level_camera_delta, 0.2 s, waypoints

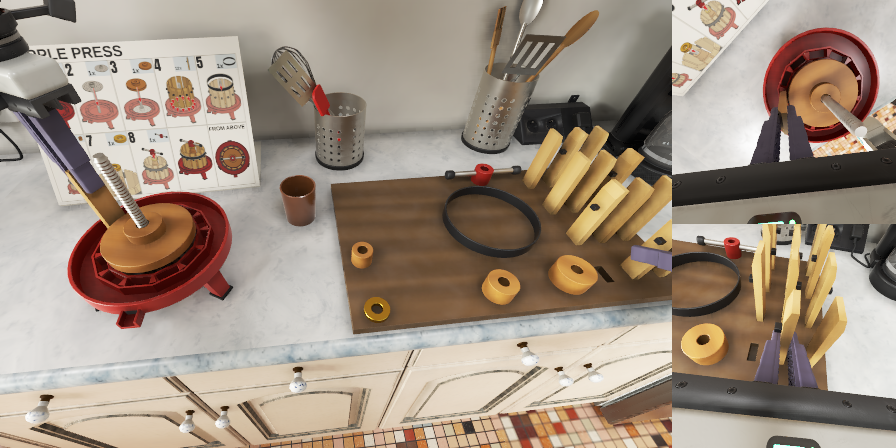R 499 394 309, -9 62 78, 99 0 11, 11. L -359 281 353, 0 100 0, 91 0 -41, 11. Base. Head 1 46. Camera 456, 0 72 69, 100 0 0

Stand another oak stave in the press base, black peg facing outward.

R500479500500500499489 L500499500500500500516 B500500500 E496495
